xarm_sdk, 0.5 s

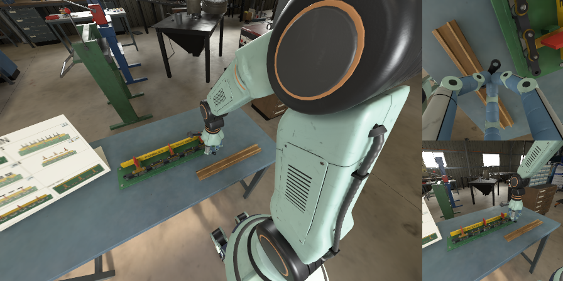R 371 -4 96, 6 0 -100, 57 -82 3, 0, tips 0 -11 146, 6 3 145, -6 3 145. Base. Head -28 52. Camera 39 175 643, 54 -29 -79, -47 -88 0
arm.set_servo_cartesian([370.6, -3.8, 96.0, 178.1, -2.8, 35.2])
arm.set_gripper_position(2)
arm.move_thumb(0.0, -11.3, 145.8)
arm.move_index(5.8, 2.9, 145.5)
arm.move_middle(-6.0, 2.9, 145.4)
base.move(0.0, 0.0, 0.0)
head.move(-28.0, 52.0)

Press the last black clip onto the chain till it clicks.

arm.set_servo_cartesian([403.4, 131.8, 105.6, 175.7, -3.9, 59.6])
arm.set_gripper_position(0)
arm.move_thumb(0.0, -5.8, 143.3)
arm.move_index(-2.0, -1.5, 140.9)
arm.move_middle(1.9, -1.5, 140.8)
